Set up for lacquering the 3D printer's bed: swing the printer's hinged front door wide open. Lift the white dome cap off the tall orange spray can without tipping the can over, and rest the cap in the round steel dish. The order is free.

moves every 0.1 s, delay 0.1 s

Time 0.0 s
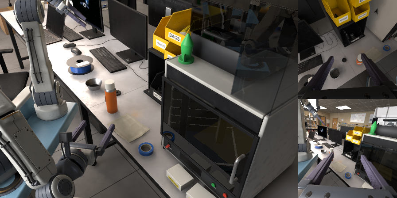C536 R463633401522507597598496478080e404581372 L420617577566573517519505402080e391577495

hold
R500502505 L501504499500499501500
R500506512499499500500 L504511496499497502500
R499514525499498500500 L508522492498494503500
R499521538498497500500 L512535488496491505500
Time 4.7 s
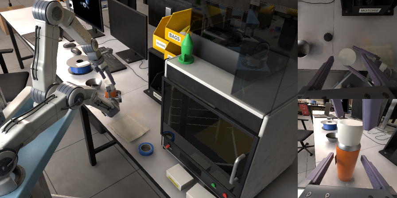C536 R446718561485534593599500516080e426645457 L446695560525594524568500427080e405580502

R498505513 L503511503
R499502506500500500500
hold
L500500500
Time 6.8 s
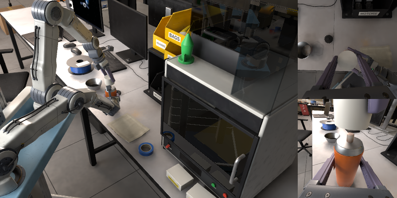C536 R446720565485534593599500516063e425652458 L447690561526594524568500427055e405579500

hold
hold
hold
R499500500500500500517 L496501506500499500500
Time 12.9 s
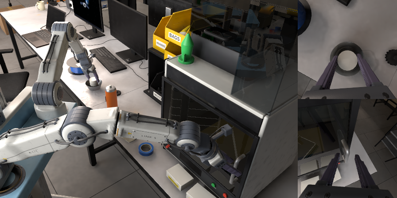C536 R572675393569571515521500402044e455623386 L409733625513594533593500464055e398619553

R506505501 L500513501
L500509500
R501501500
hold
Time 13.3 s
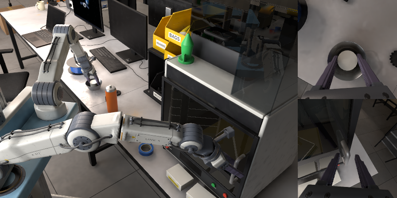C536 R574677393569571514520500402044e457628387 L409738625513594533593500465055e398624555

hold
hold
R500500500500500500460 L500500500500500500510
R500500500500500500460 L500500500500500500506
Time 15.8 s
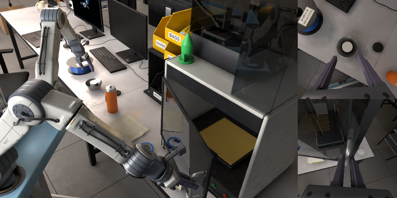C536 R535677378567571523533500406012e432595378 L405706613513594533593500464061e395598537

R474499496
R483499498500498500500
R490499499500498500500
R496499499
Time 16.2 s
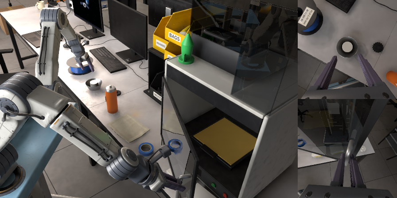C536 R526677377566571525536500407012e425591377 L405706613513594533593500464061e395598537

hold
hold
R500499499499500500532
hold
R500499500
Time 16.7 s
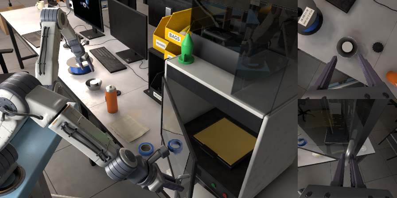C536 R525677377566571526536500407020e425590377 L405706613513594533593500464061e395598537

R500500501500499500500
R499499501
R495495498
R489487497
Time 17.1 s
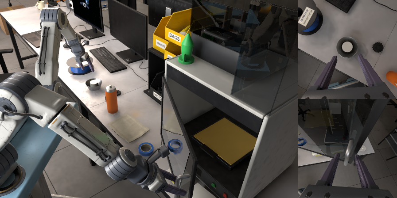C536 R525676377566571526537499407044e425590377 L405706613513594533593500464061e395598537

R481474496500500501500
R476461498
R479451505499499503500
R486446515498498504500
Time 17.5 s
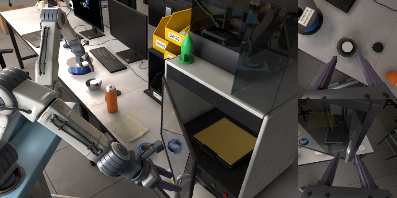C536 R520669376566571526537500407044e418586378 L405706613513594533593500465061e395598537

R495444525497498506500 L500500500
R501445531497498506500
R509448535497497507500
R517454538498497507500
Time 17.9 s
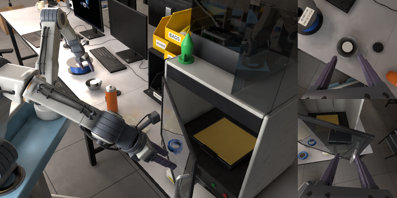C536 R517650383561575525539499408044e409582382 L405706613513594533593500465061e395598537

R527463541497497507500
R535474542497498507500
R542487542497498506500
R545497540498498505500
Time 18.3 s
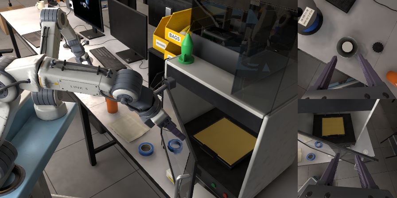C536 R525636397553581524542499409044e418585386 L405706613513594533593500464061e395598537

R541509535498498504500
R534520529499498503500
R520529519499498502500
R505533510500499501500
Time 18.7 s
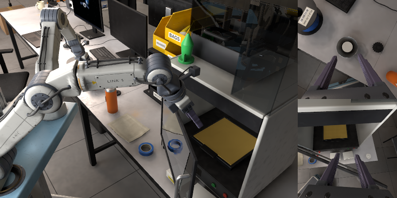C536 R539638409547585523544499410044e437599391 L405706613513594533593500464061e395598537

R488527501
R476518497500501500500
R466509493500502500500
R458504492500503501500
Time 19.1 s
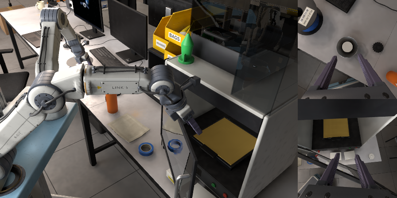C536 R537648412546586523545500411044e435597392 L405706613513594533593500464061e395598537

R452501493500504500500
R447499495
R444500498499502501500
R441500501
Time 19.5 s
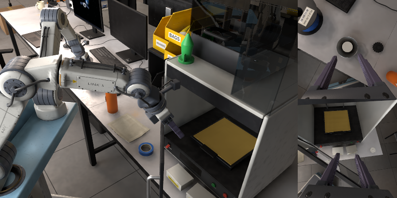C536 R522648409547585521541500409044e419586391 L405706613513594533593500465061e395598537

R440500506
R440500510500498501500
R442500514500496501500
R444501517500494502500
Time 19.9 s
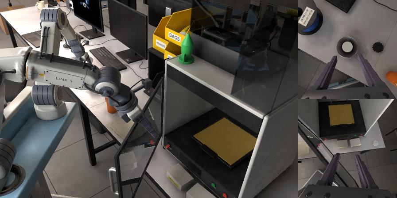C536 R501648411547586521541499409044e400579391 L405706613513594533593500464061e395598537

R447500521500493502500
R449500523499492501500
R454500525499492501500
R458500526500491501500
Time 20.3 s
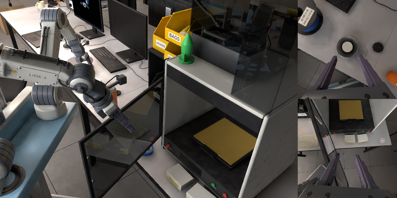C536 R482649417544586524548500412044e384576390 L405706613513594533593500464061e395598537

R464500525500491501500
R468500525500492501500
R472500523500493501500
R475500522500493501500
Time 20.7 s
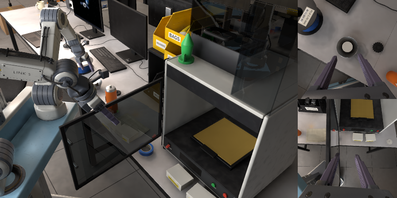C536 R469649426541587527557499418044e374576387 L405706613513594533593500464061e395598537

R479500520500494501500
R482500518500494501500
R486500514
R490500511501496500500
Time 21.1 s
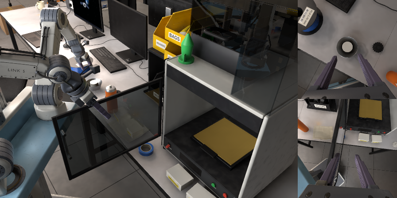C536 R461649433539587530563499422044e371577385 L405706613513594533593500464061e395598537

R494500507
R496500505
hold
hold
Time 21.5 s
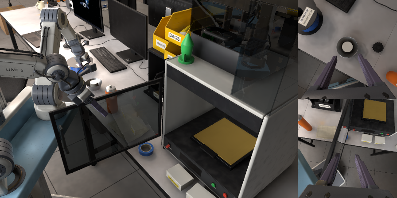C536 R458649436538587532565500424044e370577384 L405706613513594533593500464061e395598537

hold
R505497496
R511495490
R521491481
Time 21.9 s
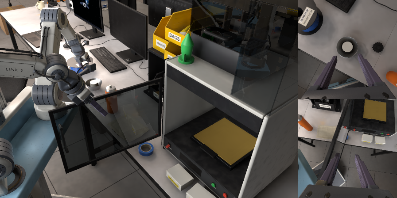C536 R458648436537587532565500424044e370577384 L405706613513594533593500464061e395598537

R529488474
R535485469
R535485469
R529488474499500500500
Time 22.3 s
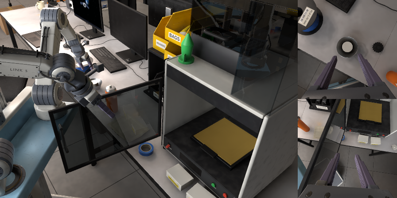C536 R467645429537587532565500424044e374576387 L405706613513594533593500464061e395598537

R521492481
R511495489
R505498495
hold
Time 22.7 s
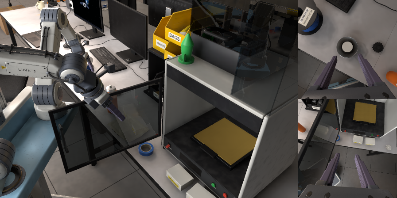C536 R476641421537587532565500424044e380576389 L405706613513594533593500464061e395598537

hold
hold
hold
hold
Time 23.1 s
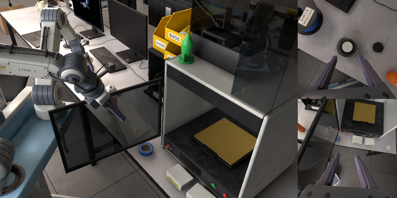C536 R476641421537587532565500424044e380576389 L405706613513594533593500464061e395598537

hold
hold
hold
hold
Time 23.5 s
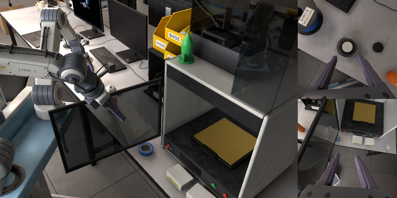C536 R476641421537587532565500424044e380576389 L405706613513594533593500464061e395598537

done
